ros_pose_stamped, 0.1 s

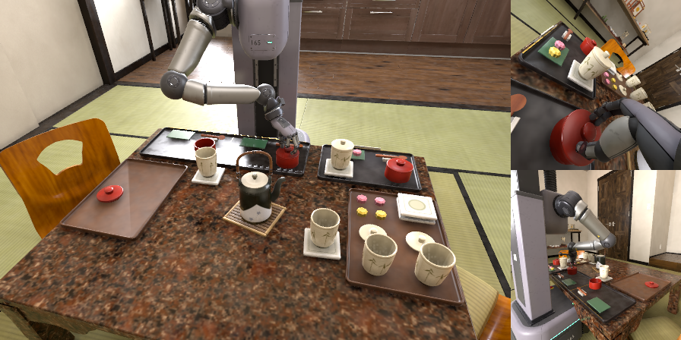R 242 93 398, 0 0 -100, 64 77 0, 38, tips 13 14 105, 20 64 105, 5 64 106, -8 34 52. Base. Camera 1207 76 996, -81 -8 -58, -8 100 -3
pose: {position: {x: 0.2417, y: 0.0927, z: 0.3983}, orientation: {x: -0.342, y: -0.940, z: 0.000, w: 0.000}}
gripper: {position: 0.0379}
thumb: {thumb_x: 0.0129, thumb_y: 0.0139, thumb_z: 0.1048}
index: {index_x: 0.0201, index_y: 0.0642, index_z: 0.1053}
middle: {middle_x: 0.0049, middle_y: 0.0645, middle_z: 0.1056}
ring: {ring_x: -0.0082, ring_y: 0.0340, ring_z: 0.0523}
base: {forward: 0.0000, left: 0.0000, turn_left: 0.000}

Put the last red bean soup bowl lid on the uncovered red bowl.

pose: {position: {x: 0.2418, y: 0.0924, z: 0.4090}, orientation: {x: -0.342, y: -0.940, z: 0.000, w: 0.000}}
gripper: {position: 0.0385}
thumb: {thumb_x: 0.0122, thumb_y: 0.0137, thumb_z: 0.1048}
index: {index_x: 0.0201, index_y: 0.0644, index_z: 0.1052}
middle: {middle_x: 0.0049, middle_y: 0.0650, middle_z: 0.1056}
ring: {ring_x: -0.0084, ring_y: 0.0338, ring_z: 0.0543}
base: {forward: 0.0001, left: -0.0001, turn_left: 0.001}
